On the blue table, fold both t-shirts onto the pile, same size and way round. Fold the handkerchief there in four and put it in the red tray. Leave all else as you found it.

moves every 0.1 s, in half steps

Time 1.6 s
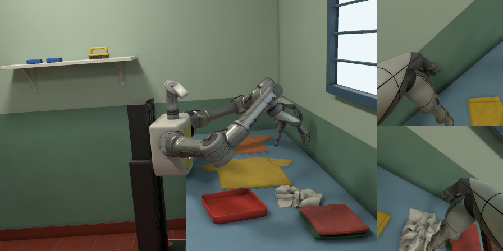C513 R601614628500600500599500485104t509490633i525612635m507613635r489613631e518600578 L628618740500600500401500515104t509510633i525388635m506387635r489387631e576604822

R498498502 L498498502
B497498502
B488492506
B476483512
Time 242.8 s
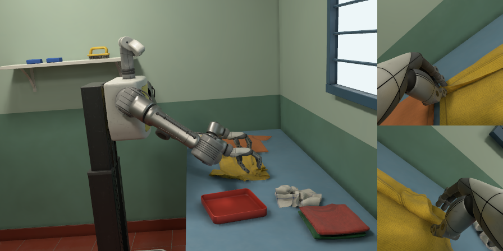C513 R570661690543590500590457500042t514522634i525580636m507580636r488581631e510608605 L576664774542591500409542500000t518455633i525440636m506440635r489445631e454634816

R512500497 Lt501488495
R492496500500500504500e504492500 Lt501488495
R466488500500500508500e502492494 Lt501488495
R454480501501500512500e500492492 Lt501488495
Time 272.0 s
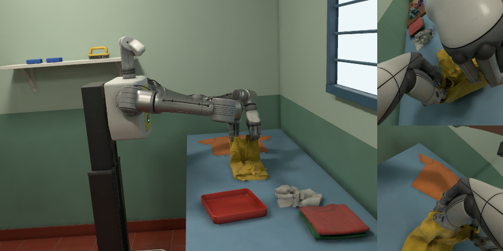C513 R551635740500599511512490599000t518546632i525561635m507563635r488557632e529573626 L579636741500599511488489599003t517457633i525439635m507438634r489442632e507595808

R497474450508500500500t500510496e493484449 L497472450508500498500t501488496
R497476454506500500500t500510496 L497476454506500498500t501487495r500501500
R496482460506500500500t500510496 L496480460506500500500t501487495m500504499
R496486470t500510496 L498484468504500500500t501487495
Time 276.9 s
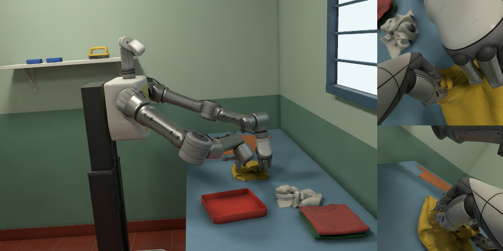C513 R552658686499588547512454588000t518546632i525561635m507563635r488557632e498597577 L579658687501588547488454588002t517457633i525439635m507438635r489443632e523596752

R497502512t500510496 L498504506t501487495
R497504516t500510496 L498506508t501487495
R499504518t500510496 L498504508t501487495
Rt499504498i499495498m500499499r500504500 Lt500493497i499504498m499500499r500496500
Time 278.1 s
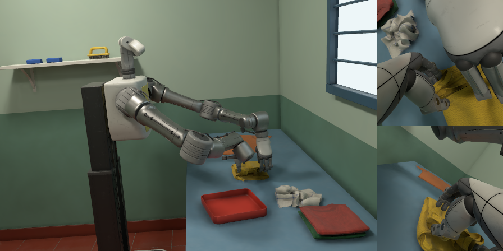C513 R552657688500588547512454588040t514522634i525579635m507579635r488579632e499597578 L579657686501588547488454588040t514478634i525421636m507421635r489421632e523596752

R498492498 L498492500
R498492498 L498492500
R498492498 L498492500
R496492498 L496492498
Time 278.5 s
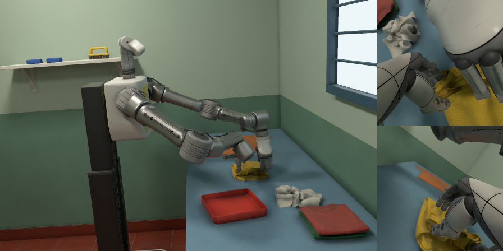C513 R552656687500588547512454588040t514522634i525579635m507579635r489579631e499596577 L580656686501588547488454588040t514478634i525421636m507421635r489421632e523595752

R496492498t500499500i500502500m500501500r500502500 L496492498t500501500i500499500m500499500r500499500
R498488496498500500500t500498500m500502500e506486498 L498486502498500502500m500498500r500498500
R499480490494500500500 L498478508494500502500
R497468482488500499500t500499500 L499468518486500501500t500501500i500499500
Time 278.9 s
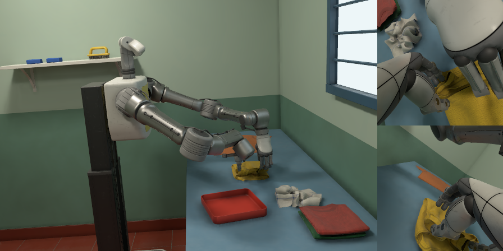C513 R552653685500589545512455589043t514521634i525580635m507581635r488581631e499592576 L579653686500589545488455589042t514478634i525420636m507420635r489419632e523595753

R497460476482500499500t500499500i500501500r500501500 L497460524482500501500e501496550
R499458478478500501500t499496500i500505500m500504500r500504500 L496460532480500501500t499504500i500496500m500496500r500496500e501496558
R499460482478500501500t499494500i500506500m500506500r500506500 L496462538480498501500t499506500i500494500m500494500r500494500
R501466488482502501500 L493470548482498501500
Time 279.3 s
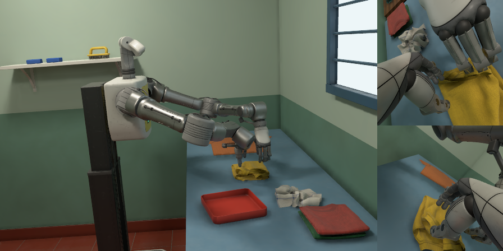C513 R552646679500595532512468594050t513518634i525584635m507584635r488584631e502577573 L579645691500595532488468594049t513482634i525417636m507416636r488416632e523595766

R505472490486504501500 L493474554484498501500
R502484496492502500500 L496482540
R500492500496500500500 L497492518t500501500
hold
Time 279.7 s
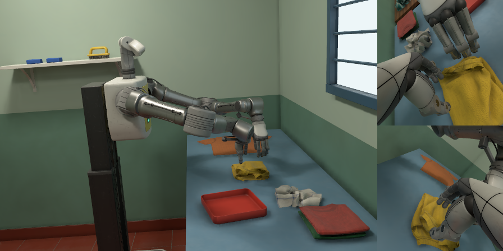C513 R553642678500597525514475596055t513515634i525586635m507587635r488587631e503572573 L578642698500597525487475596055t513485634i525414636m507413636r488413632e521596776

hold
hold
hold
hold
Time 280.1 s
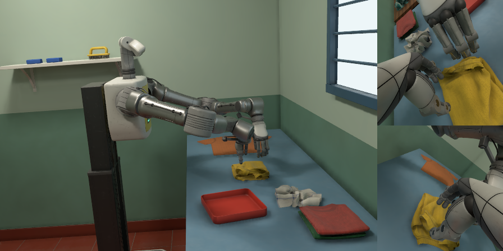C513 R553642678500597525514475596055t513515634i525586635m507587635r488587631e504572573 L578642698500597526487475596055t513485634i525414636m507413636r488413632e521596776

R496498504
hold
hold
R504492498494500500500 L494492532494498500500
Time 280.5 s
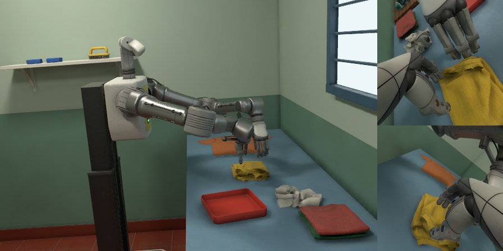C513 R553642678500597525514475596055t513515634i525586635m507587635r488587631e504572573 L578642698500597526487475596055t513485634i525414636m507413636r488413632e521596776

R510484497490502499500 L490484562488496499500
R514482499486504499500e517470513 L487484577486496499500
R514484499486504499500 L487486577486496499500
R518486497488502501500 L486488571488496499500
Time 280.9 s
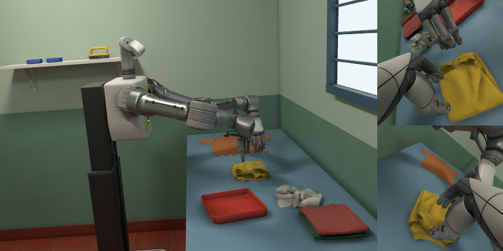C513 R556639677501599517516483597055t513515634i525586635m507587635r488587631e506566575 L576639712500599517484484597055t513485634i525414636m507413636r488413632e515598791

R520490497488502501500 L484490567488496501500
R522492501488502499500 L480494559488498501500
R524496505488502499500 L479496553490498501500
R533498514490500499500 L469500546490500499500
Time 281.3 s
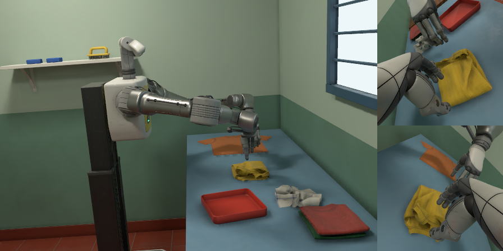C513 R561638676500600508517492598055t513515634i525586635m507587635r488587631e510563579 L572638724500600508482492598055t513485634i525414636m507413636r488413632e507601804

R545502525492498500500 L459502544490500499500
R554504535492498500500 L449506543492500502500
R558506543492498500500 L445506541492500502500
R557508549492498500500e545508579 L444510537492500500500
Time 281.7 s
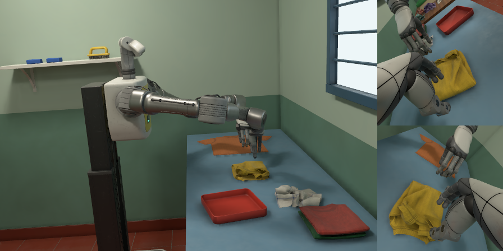C513 R572639683500600503515497599055t513515634i525586635m507587635r488587631e518565591 L563639732501600501482499598055t513485634i525414636m507413636r488413632e497604815

R551508555492498500500 L448510531492500500500
R537508556492498500500 L461510522492500502500
R523508553492498498500 L473510510492500502500
R511510551 L484510501
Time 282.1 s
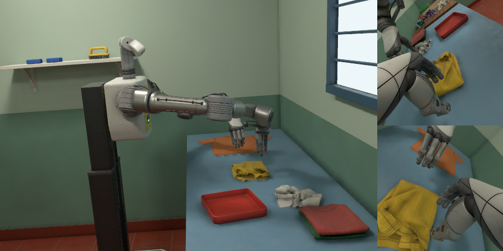C513 R581642695499600497514503599055t513515634i525586635m507587635r488587631e525567607 L554642737501600495482505598055t513485634i525414636m507413636r488413632e487606822

R503512550498500498500 L490510491498500500500
R499512554e515510553 L495512482498500500500
R497512558e517508559 L495514476
R498512560 L496514470
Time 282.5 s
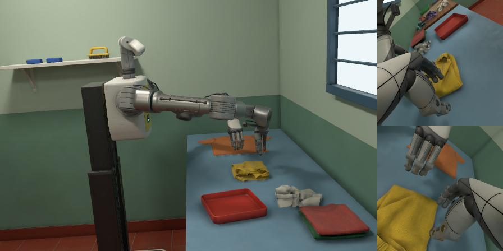C513 R581644706499600496514504599055t513515634i525586635m507587635r488587631e528568617 L553645734501600494482507598055t513485634i525414636m507413636r488413632e487608821

R498514560500500500500 L494514464
R497514556498500500500 L496512460498500500500
R497512550 L496512462
R498508540 L496508468
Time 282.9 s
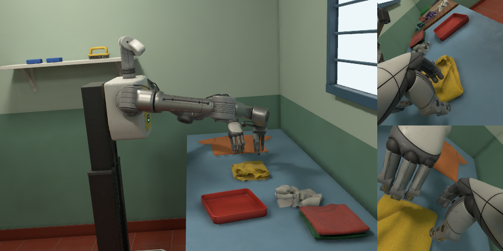C513 R581648719499600494513506599055t513515634i525586635m507587635r488587631e530571629 L553648727501600493482507598055t513485634i525414636m507413636r488413632e489612816

R498504526 L497504476
R497500512 L499502486
hold
hold
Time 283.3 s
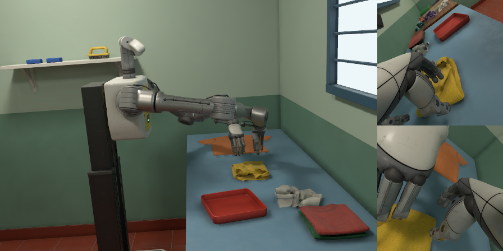C513 R582649723499600494514506599055t513515634i525586635m507587635r488587631e530572633 L553649724501600493482507598055t513485634i525414636m507413636r488413632e490613814

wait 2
L498498498
R498498494 L498498496
L498498494
hold
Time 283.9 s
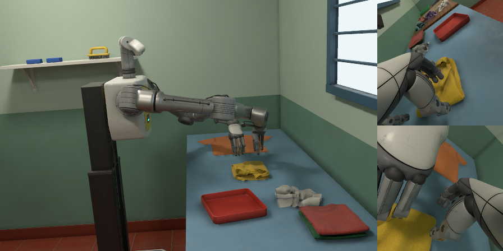C513 R582649722499600495514505599055t513515634i525586635m507587635r488587631e530572632 L553649723501600493482507598055t513485634i525414636m507413636r488413632e490613814

hold
R496498498
R496502498 L498502498
R496508498 L496508498
R496516498 L496518498500502498500
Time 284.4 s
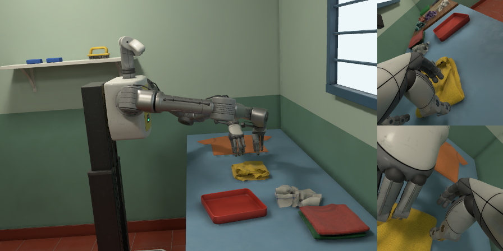C513 R582650722499600495514505599055t513515634i525586635m507587635r488587631e530573632 L553650723501600493482507598055t513485634i525414636m507413636r488413632e490614814

R496522498 L496524498
R496528498500498500500 L496528496500502500500
R496532498e497520514 L496530494500502500500
R496534496500498500500 L498532494498502500500
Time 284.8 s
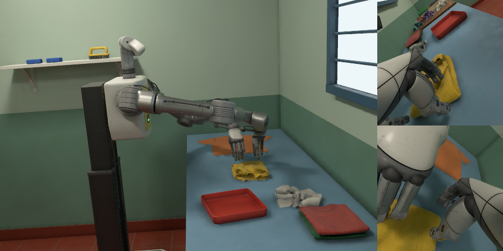C513 R581656722499600495513506599055t513515634i525586635m507587635r488587631e529577634 L553656723501600492484508598055t513485634i525414636m507413636r488413632e489616812

R496534498 L498534496498502500500
R496532498 L496532496500502498500
R494532498500498498500 L496532496500502498500
R494528496 L496530496
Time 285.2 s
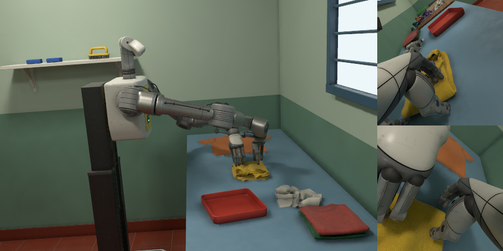C513 R581663722499600494511506599055t513515634i525586635m507587635r488587631e528581635 L553663722501600492485509599055t513485634i525414636m507413636r488413632e487619811

R496526498 L496524496500502500500
R496518498 L496518498
R496512498 L498512498
R496508498 L498508498
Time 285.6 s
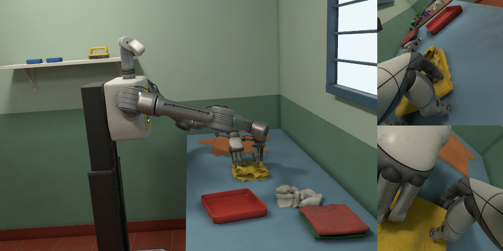C513 R581667722500600494511506599056t513515634i525586635m507587635r488587631e528584637 L552667722502600491486509599055t513485634i525414636m507414635r488413632e486621810

R496506496502498500500t500503500i500498500m499499500r500498500 Lt500498500i500502500m500502500r500502500
Rt500505500i500499500r500496500 L498506496t500496500m500501500r500505500
R496506492t501510499i500496500m500498500r500495500 L498504494t501491500i500505500m500502500r500506500
R496506492t501504500i500498500m500498500r500498500 L498504494t500498500i500502500m500502500r500502500
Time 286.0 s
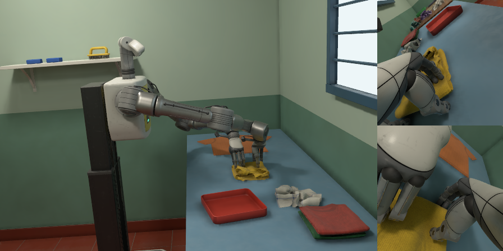C513 R581667721500600494510506599053t513516634i525585635m506586635r488584631e528584636 L552667721502600491486510599049t513481634i525416635m507416635r488417632e486621810

R496506492t501505500i500495500m500496500r500497500 L498504494t500498500i500502500m500500501r500503500
R496506492m500495500 L498504494t500494499i500505499m500502500r500505500
R496506492i500496500r500496500 L498504494t500498500i500503500m500501501r500503500
R494506492t500503500i500496500m500496500r500496500 L498504492t500497500i500504500m500504501r500503500
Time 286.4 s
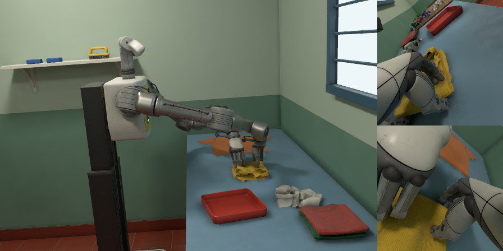C513 R581667720500600494510506599044t514520634i525580635m506581635r489581632e528584635 L552667720502600491486510599040t514476634i525420635m507420634r488421632e487621809

R494506492t500503500i500496500m500496500r500495500 L498504494t500498501i500504501m500503501r500503500
R494506492i500496500m500496500 L498504494m500503501r500503500
R494506492t500502501i500496500m500496500r500496500 L498504494t500497500i500501500m500500501r500504500
R495506490t500502501i500496500m500496500r500497500 L498504494t501489498i500506499m500503500r500505500
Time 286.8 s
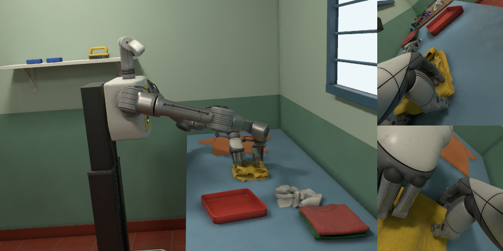C513 R581667719500600494510506599036t514524633i525575635m506576635r489576631e528584634 L553667719502600491486510599034t514475634i525425635m506424635r488425631e487621808

R495506490t500504501i500496500m500496500r500496500 L498504494t501483496i499509498m500505499r500505500
R495506490i500496500m500496500r500496500 L498504492t501483496i499509498
R495506490t500503500i500496500m500496500r500496500 L498504494t500488496i499508498m500504499r500504500
Rt501503500i500496500m500496500r500496500 L498504494t500493498i500506499m500503500r500503500
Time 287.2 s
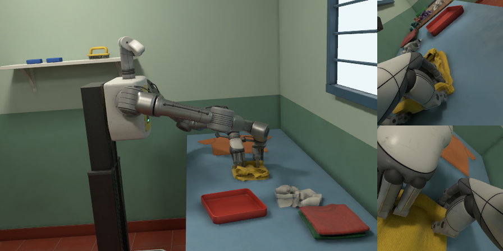C513 R581667718500600495510505599026t515529634i525571635m506572635r489571631e527584633 L553667718502600491486509599013t517459631i524431634m506429634r488430631e488622807

R494506492t500503500i500495500m500496500r500496500e500500500 Lt499495499i500506499m500503500r500503500
R494506492m500496500 L498502496t499496499
R494506492t500503501i500495500m500496500r500496500 L498502494t499494499i499506499m500503500r500502500
R494508492i500496500m500495500r500496500 L498504494t500494498r500503500
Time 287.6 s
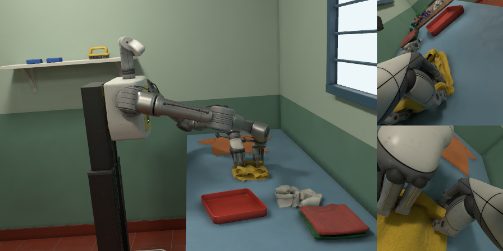C513 R580667717500600495510505599018t516533634i525567636m506567635r489567632e528583632 L553667717502600491486509599010t517459631i524434634m506432633r488433631e488622807

R495508490t500503501i500495500m500495500r500495500 L498504494t500493498i499506499
R495508490t501504501i500495500m500495500 L498504494t500492498i500506499m500502500r500503500
R495510488t501504500i500494499m500494499r500496500 L498504494t500492498m500502500
R495510488t501505500i500492499m500494499r500494500 L498504494t500492497i500506498m500502500
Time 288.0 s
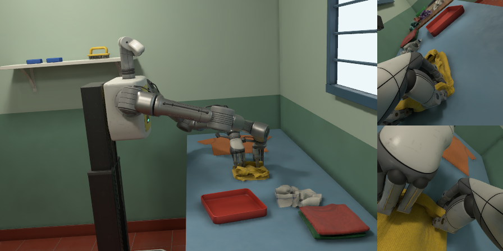C513 R580667716500600495510505599011t516536635i525564636m507564636r489562632e528583631 L553667716502600491486509599008t517459632i524435634m506434633r488436631e489622806

R495512488t501506500i499491499m500493499r500494500 L498506494t500491497i499507498m500503500r500502500
Rt500501500i499497499r500494499 Lt500490497
Rt500499500m500493499r500493499 L498504496t500490497
Rt501507498i499492498m500496498 Lt500490497r500501500
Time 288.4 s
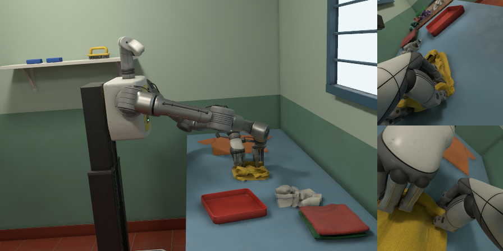C513 R580667715500600495510505599008t516538635i525562636m507561637r489555632e528583630 L553667715502600491486509599007t517459632i524436634m506436634r488437631e489622806

Rt501513496i498488497m499495497 Lt500489497i499507498m500502500r500502500
Rt502520494i497484495m499493496 Lt500489497
Rt502520494r500499500 Lt500489497
Rt502519494 Lt501489496i499508497m500503499r500502500
Rt502519494 Lt501488496
Rt502519493 Lt501488496
Rt502519493 Lt501488496
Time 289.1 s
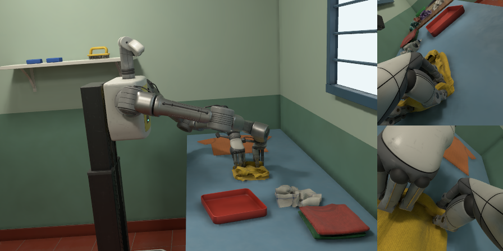C513 R580667715500600495510505599004t517539634i525560637m506560636r488553632e528583630 L553667715502600491486509599006t517459633i524437634m506437634r488438632e489622805

R496510494t502519493 Lt501488496
R496504492500502502500t502519494 L498498494t501488496
R497496488t502519494 L499490490502498500500t501488496
R499482480502504500500t502519494 L499478482504496500500t501489496
R500468474504506500500t502519493 L497464478504496500500t500489496
